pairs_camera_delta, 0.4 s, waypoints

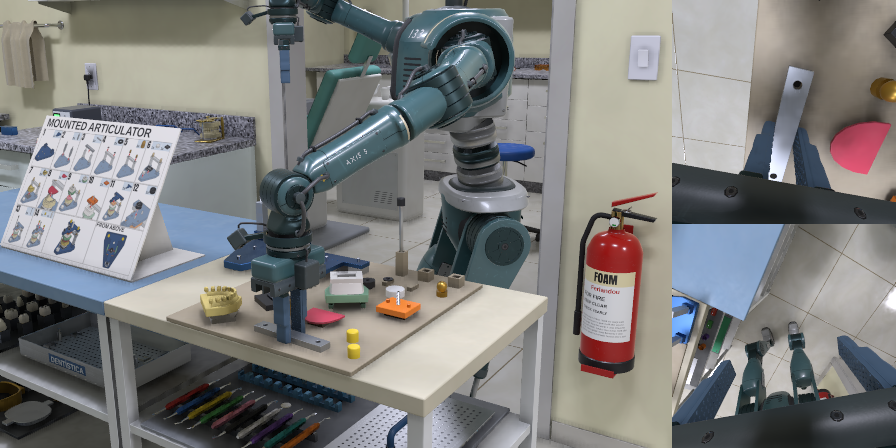R -119 -346 1799, 2 96 26, -8 -26 96, 110. L -66 157 1133, 2 97 26, 63 -21 75, 21. Base. Camera 1332, -2 -96 -26

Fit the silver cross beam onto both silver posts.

L: position x=-6 y=-51 z=+34 rotation rx=-0.2 ry=-0.5 rz=-0.1 grip=-21 | base forward=+0 left=+0 turn_left=+0.0
